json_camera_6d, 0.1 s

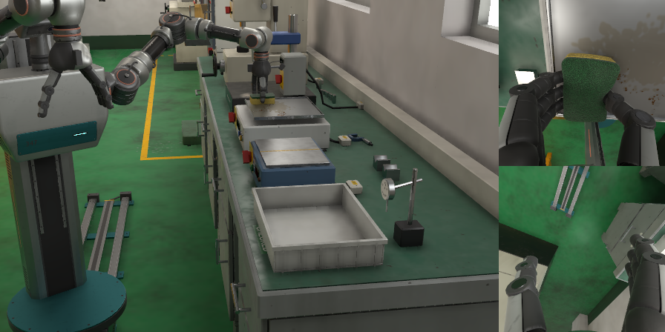R -399 -139 1330, 0 94 35, 80 -21 56, 126, tips 0 -75 145, 23 74 147, 0 74 147, -23 74 147. L 47 -278 2316, 1 93 36, 12 35 -93, 46, tips 0 36 146, 23 -28 147, 0 -28 147, -23 -28 147. Base. Camera 696, 0 -94 -35
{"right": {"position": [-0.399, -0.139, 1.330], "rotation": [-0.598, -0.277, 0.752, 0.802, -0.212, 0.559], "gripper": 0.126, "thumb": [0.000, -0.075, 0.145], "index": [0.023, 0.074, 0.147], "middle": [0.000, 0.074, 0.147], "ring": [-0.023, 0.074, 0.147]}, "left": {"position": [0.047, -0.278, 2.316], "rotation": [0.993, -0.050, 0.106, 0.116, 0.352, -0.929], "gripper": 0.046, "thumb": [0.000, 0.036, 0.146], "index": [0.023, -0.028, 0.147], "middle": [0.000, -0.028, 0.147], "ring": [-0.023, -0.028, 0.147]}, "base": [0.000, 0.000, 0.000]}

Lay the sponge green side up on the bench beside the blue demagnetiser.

{"right": {"position": [-0.398, -0.139, 1.330], "rotation": [-0.598, -0.277, 0.752, 0.802, -0.211, 0.559], "gripper": 0.126, "thumb": [0.000, -0.075, 0.145], "index": [0.023, 0.074, 0.147], "middle": [0.000, 0.074, 0.147], "ring": [-0.023, 0.074, 0.147]}, "left": {"position": [0.045, -0.262, 2.278], "rotation": [0.993, -0.045, 0.108, 0.116, 0.350, -0.930], "gripper": 0.031, "thumb": [0.000, 0.030, 0.144], "index": [0.023, -0.026, 0.147], "middle": [0.000, -0.024, 0.146], "ring": [-0.023, -0.025, 0.146]}, "base": [0.000, 0.000, 0.000]}
